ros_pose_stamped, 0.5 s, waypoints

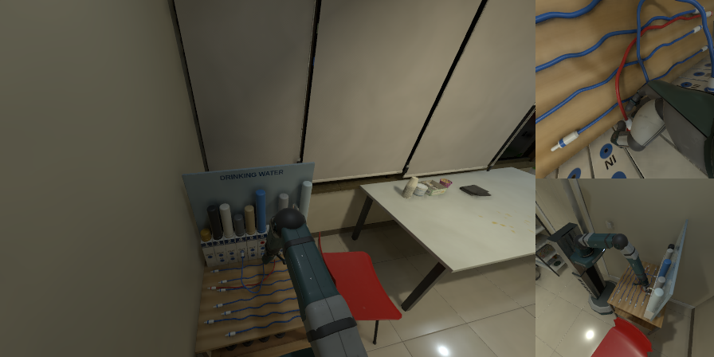R 637 -1 830, 47 -56 -69, 0 78 -63, 13, tips 18 28 106, 17 69 107, 6 44 74. Camera 28 156 1775, 83 -16 -54, -19 -98 0
pose: {position: {x: 0.6372, y: -0.0009, z: 0.8302}, orientation: {x: -0.080, y: 0.915, z: -0.324, w: 0.227}}
gripper: {position: 0.0133}
thumb: {thumb_x: 0.0176, thumb_y: 0.0279, thumb_z: 0.1062}
index: {index_x: 0.0170, index_y: 0.0689, index_z: 0.1075}
middle: {middle_x: 0.0062, middle_y: 0.0435, middle_z: 0.0739}

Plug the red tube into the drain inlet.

pose: {position: {x: 0.6193, y: 0.0137, z: 0.8641}, orientation: {x: -0.047, y: 0.921, z: -0.314, w: 0.225}}
gripper: {position: 0.0121}
thumb: {thumb_x: 0.0177, thumb_y: 0.0274, thumb_z: 0.1068}
index: {index_x: 0.0171, index_y: 0.0665, index_z: 0.1074}
middle: {middle_x: 0.0062, middle_y: 0.0437, middle_z: 0.0733}
